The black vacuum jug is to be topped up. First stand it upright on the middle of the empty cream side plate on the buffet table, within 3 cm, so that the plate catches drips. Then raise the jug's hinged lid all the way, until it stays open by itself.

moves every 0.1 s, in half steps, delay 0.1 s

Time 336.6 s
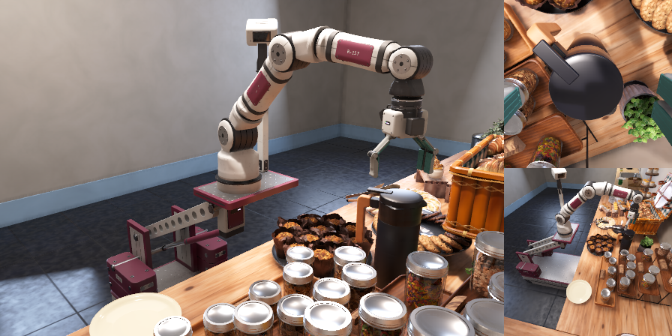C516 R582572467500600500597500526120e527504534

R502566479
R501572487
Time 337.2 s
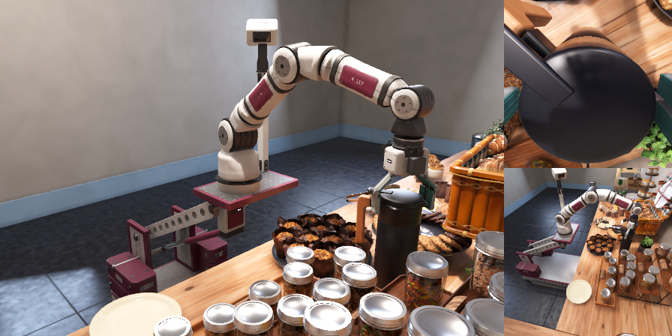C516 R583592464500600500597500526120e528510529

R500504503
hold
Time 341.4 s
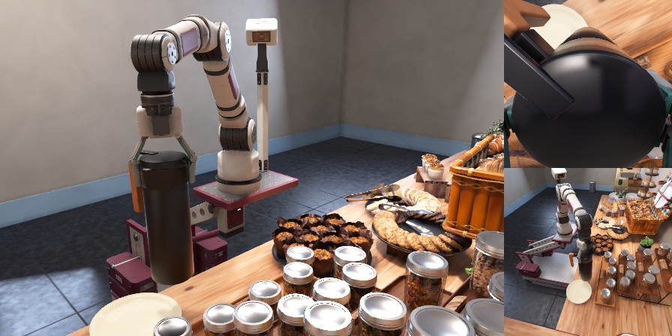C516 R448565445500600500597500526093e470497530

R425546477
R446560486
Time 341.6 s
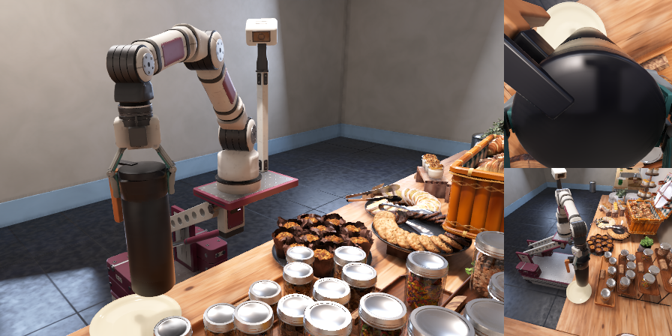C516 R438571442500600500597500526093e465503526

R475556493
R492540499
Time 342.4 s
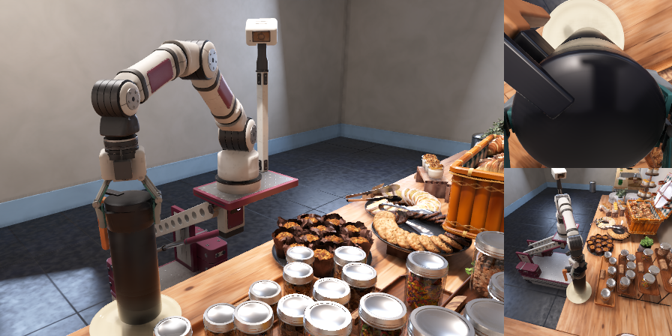C516 R435582441500600500597500526093e463506523

R503486505
hold
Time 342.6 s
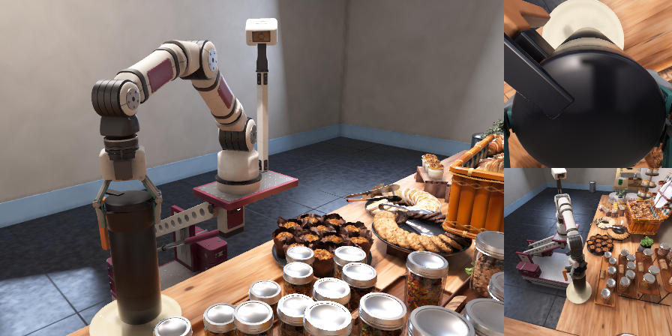C516 R435582441500600500597500526093e463506523

hold
hold
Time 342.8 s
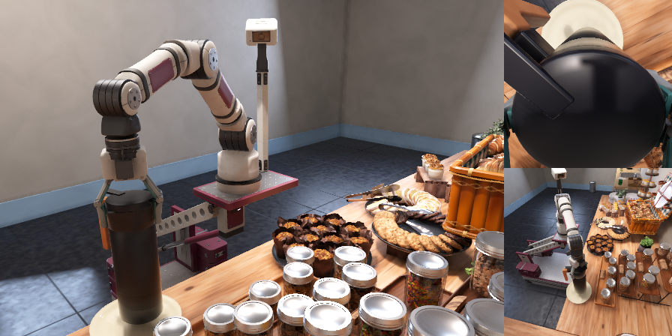C516 R435582441500600500597500526093e463506523

R497502500
R493516497
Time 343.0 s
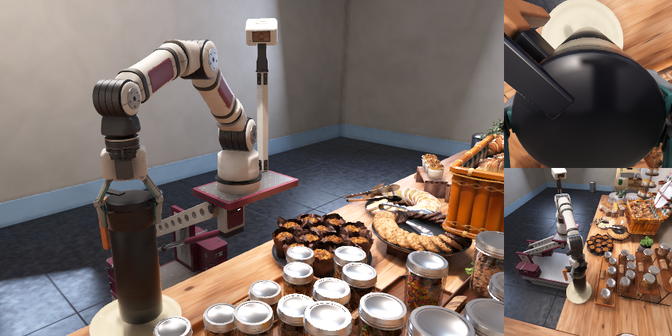C516 R435583441500600500597500526093e463507523

R493522497
R496518501
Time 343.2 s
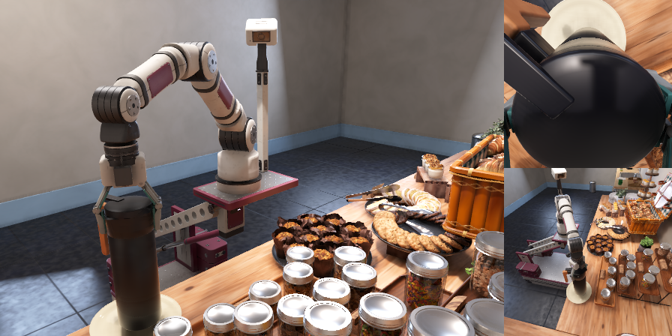C516 R434587440500600500597500526093e462508522

R498514501
R500514503500500500517
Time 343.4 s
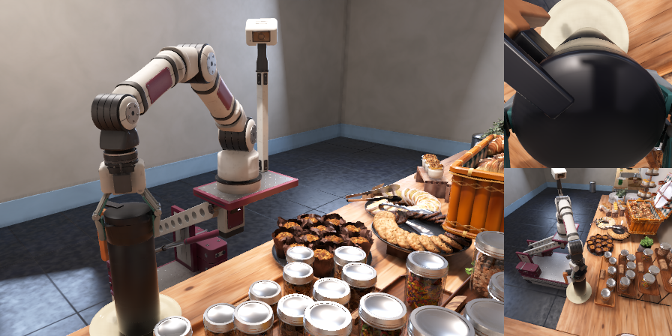C516 R434590440500600500597500526093e462509521

R500504503
hold
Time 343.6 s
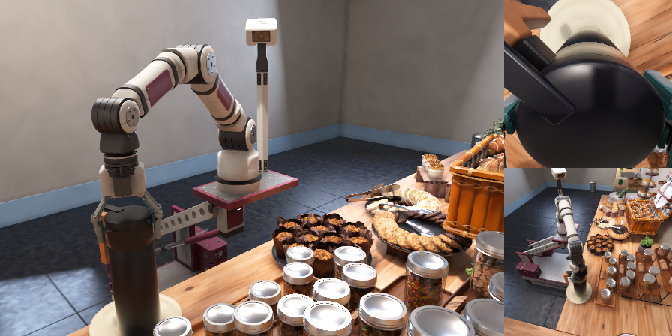C516 R434591440500600499597500526110e462509521

hold
R501496504
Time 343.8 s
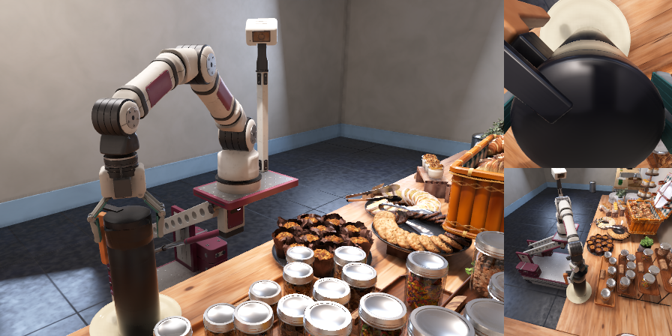C516 R434591440500600499597500526110e462509521

R501484504500506500500
R500470503500510500500
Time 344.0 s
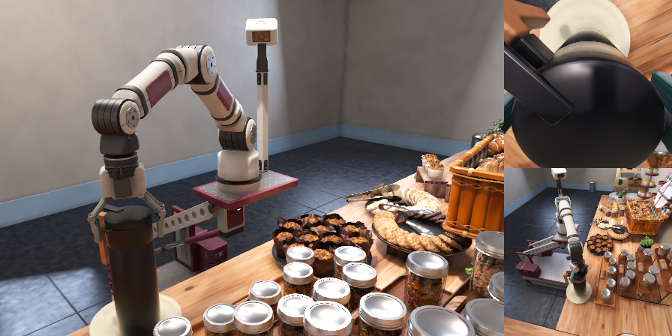C516 R434590440500600500597500524110e462509521

R500458503500514500500
R501454504500518500500
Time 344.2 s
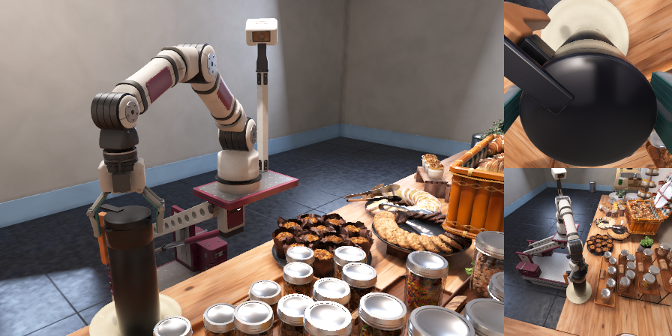C516 R434586440500600500598500519110e463508521

R500456503500516500500
R500466503502512499500
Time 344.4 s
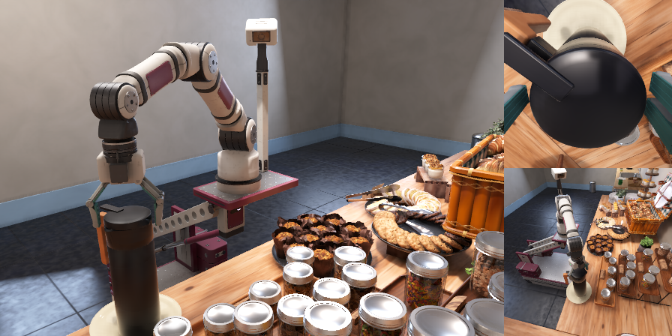C516 R434581440500600500599500512110e463507522

R500480503
hold
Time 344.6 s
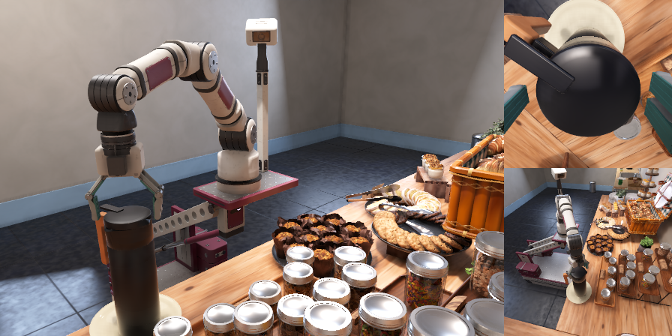C516 R434580440500600500599500510110e463507522

hold
hold
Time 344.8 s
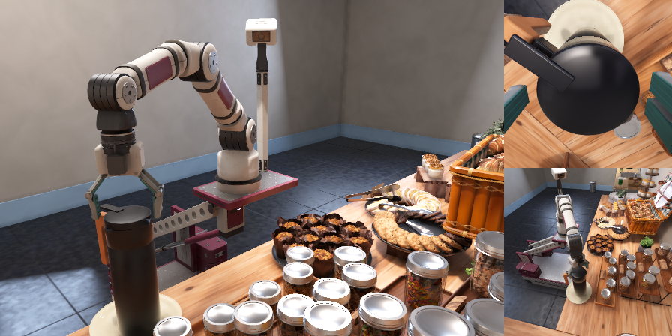C516 R434580440500600500599500510110e463508522

hold
R500498503
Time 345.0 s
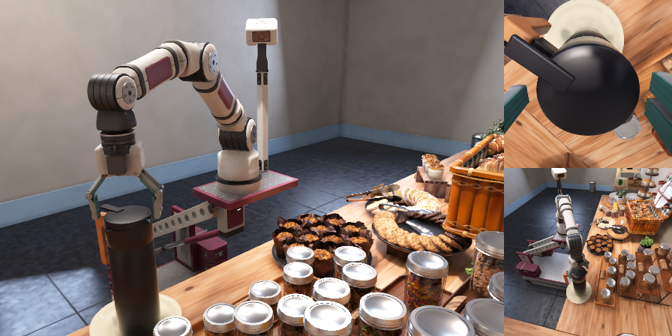C516 R434580440500600500599500510110e463508522

R497498502
hold
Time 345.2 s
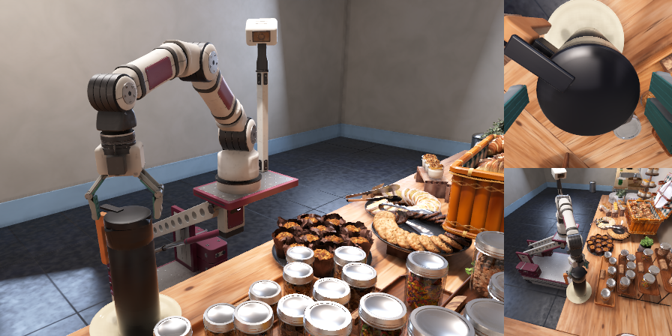C516 R434580440500600500599500510110e463508522

hold
hold
R503494500498502501500
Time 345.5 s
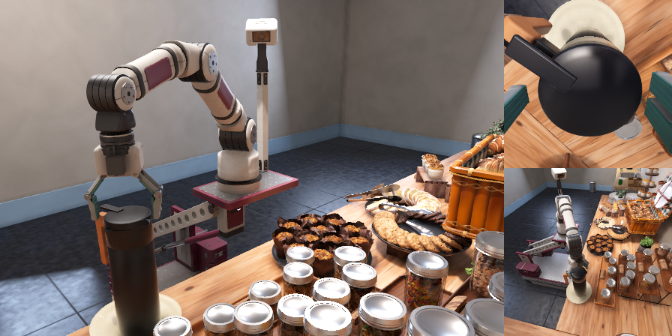C516 R433580440500600500599500510110e463508522

R503494498498502501464
hold
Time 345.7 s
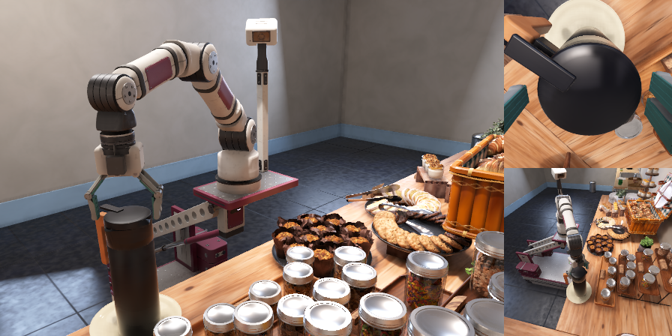C516 R434580439500600500600500509107e463508522

R501496502
hold
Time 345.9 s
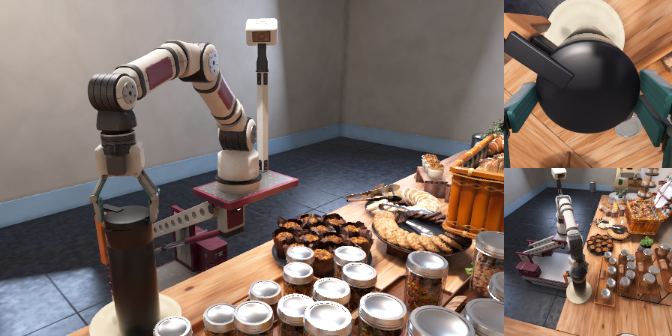C516 R434580439500600500600500509093e463508522

R501496502499500498500
R501492502493500490500
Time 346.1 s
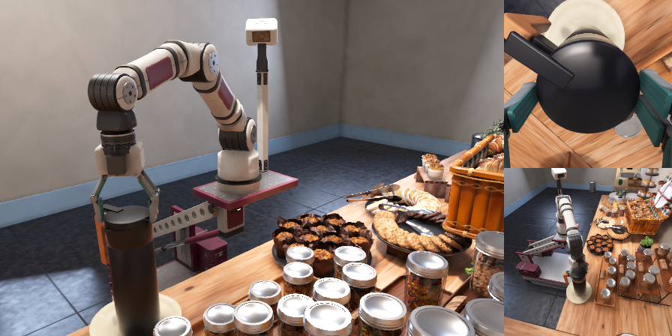C516 R434580439500600499600500509093e463508522

R500486503487500482500
R498482504483500473500
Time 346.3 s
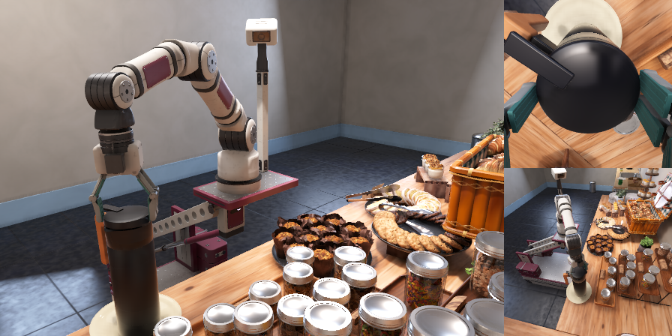C516 R434579439507600495599494510093e461506524

R498480504481500469500
R496480505480500468500
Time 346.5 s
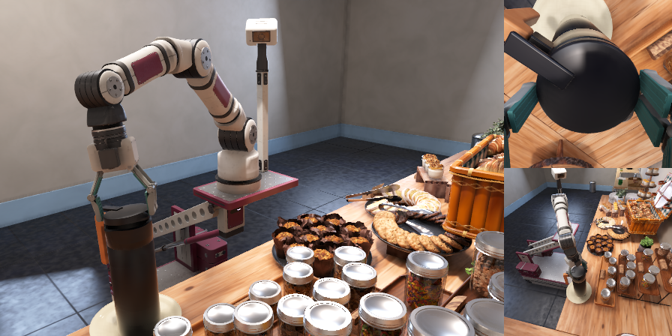C516 R434577440518598488598483511093e456505527

R496480505480500468500
R495480506480500468500
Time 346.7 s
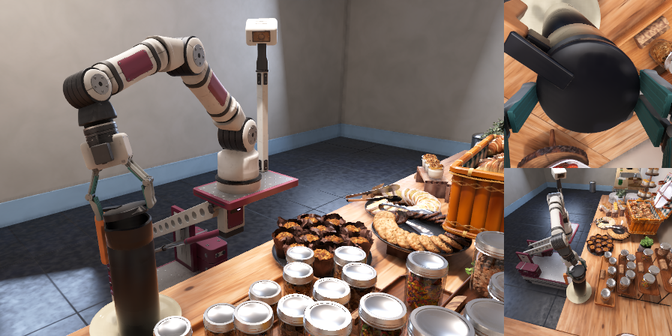C516 R433575440530593480595472512093e451504530

R495480506480500468500
R493480507480500468500
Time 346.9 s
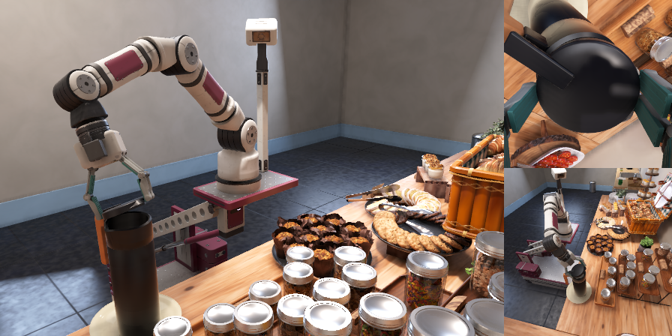C516 R432574440540587473591462515093e446504533

R491480509480500468500
R491482509480500468500
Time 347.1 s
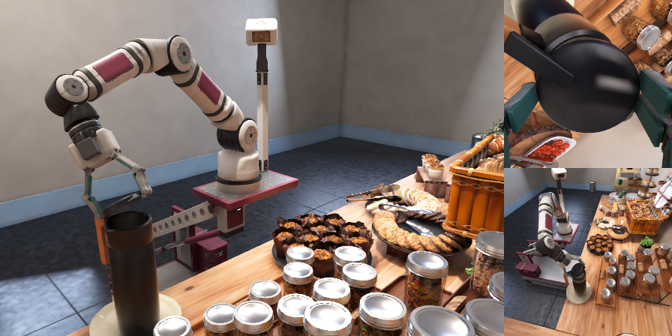C516 R432572441551580467586453518093e441505536

R490482510480500468500
R490480510480500468500
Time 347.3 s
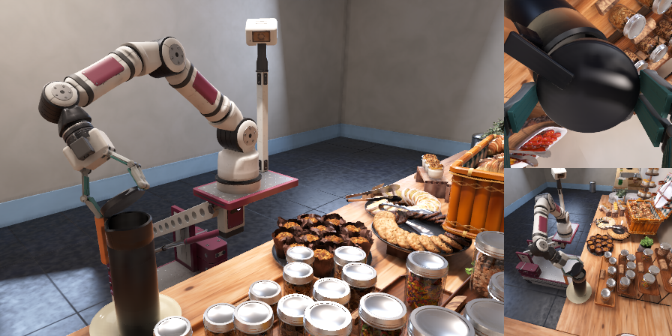C516 R430571441560570461580444522093e436506539

R488482511480500468500
R486482512481500469500
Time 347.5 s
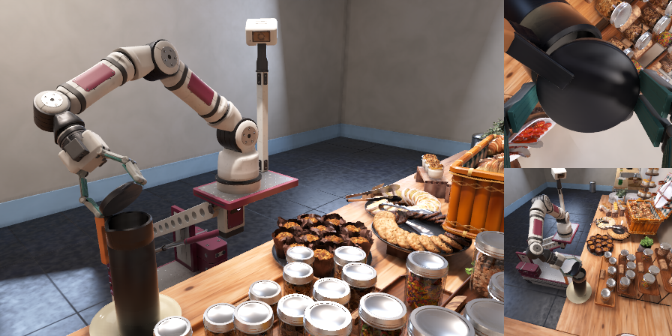C516 R430570442568559456573437527093e431508541

R486484512481498469500
R486484512478498469500e448536520
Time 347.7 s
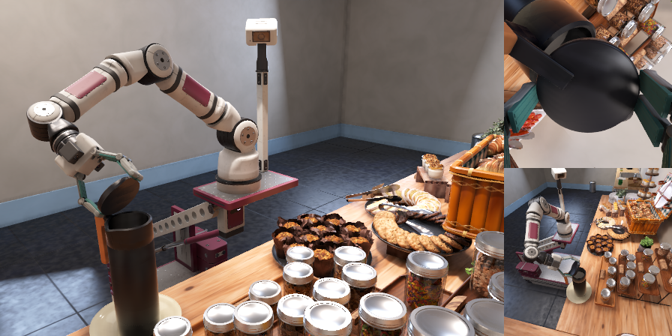C516 R428569443574547452565431532093e426512543

R486486512481500469500e451538520
R486488512483500473500
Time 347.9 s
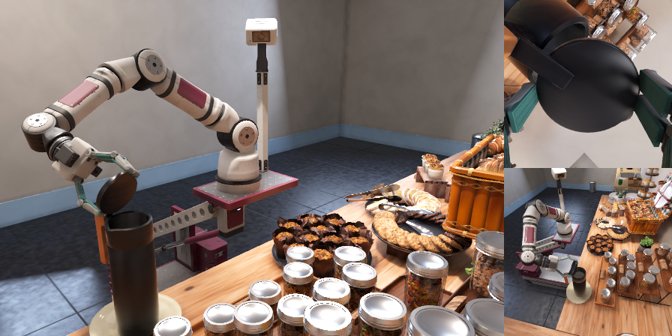C516 R427569444579535449556426537093e420516545

R490490510485500479500
R493490507491500487500
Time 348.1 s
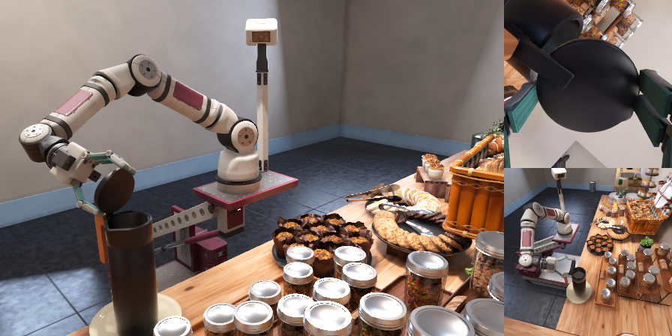C516 R425569445581526447551424541093e417519547

hold
hold
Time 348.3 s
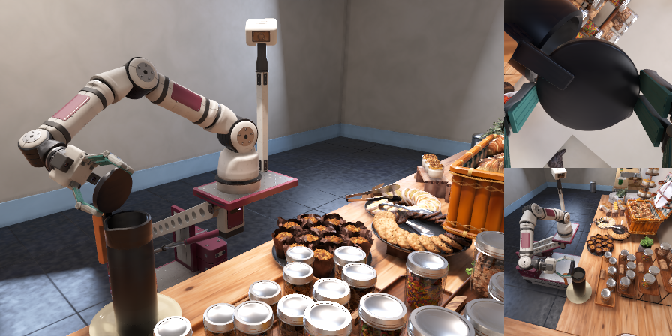C516 R425568445582523447549424542093e416520547

hold
R500494503499500498513
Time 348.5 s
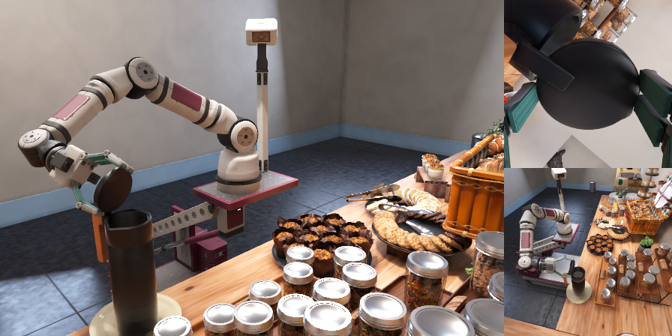C516 R425568445582523447549424542093e416520547

hold
R500496503
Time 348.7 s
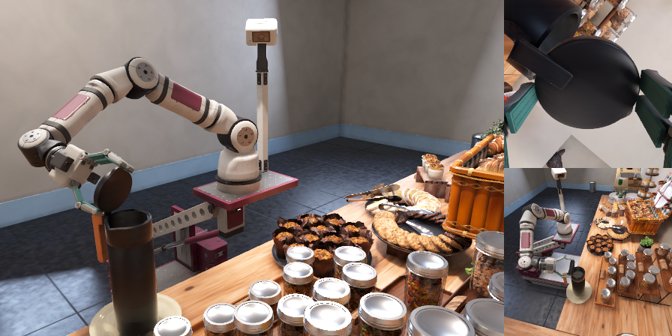C516 R425568445582523447549424543106e416520547

hold
R498498504
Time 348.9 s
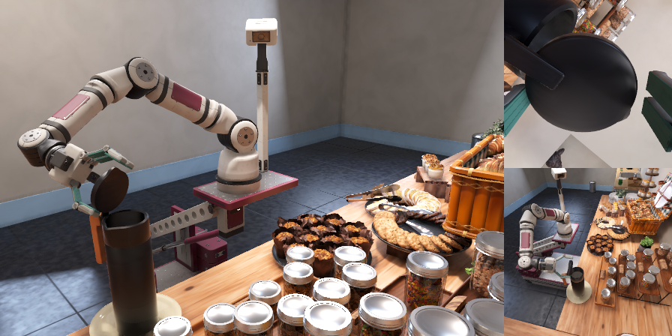C516 R425568445582523447549424543106e416520547

R486494512
R473490521500500500508
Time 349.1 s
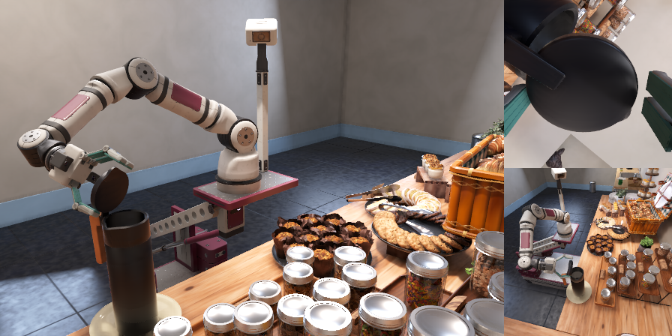C516 R424567446582522447548424543106e416520547

R459478529
R449466536500500500512
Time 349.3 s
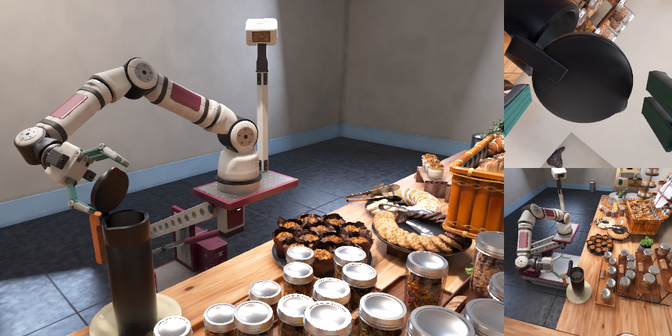C516 R420566448582522447548424543114e415520549

R446456538
R454454535
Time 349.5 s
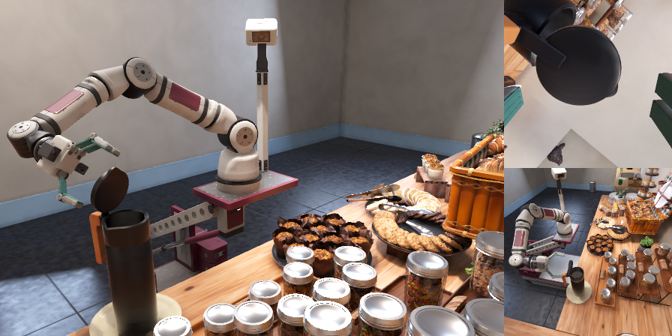C516 R414561452582523447549424543118e414520551

R465462527
R475472520
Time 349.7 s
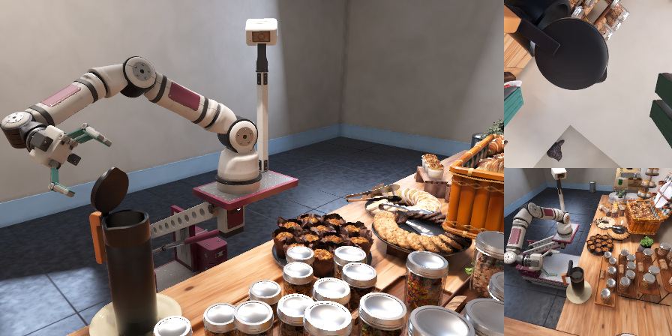C516 R410557455582523447549424543118e413519553

R487484509
R496494505
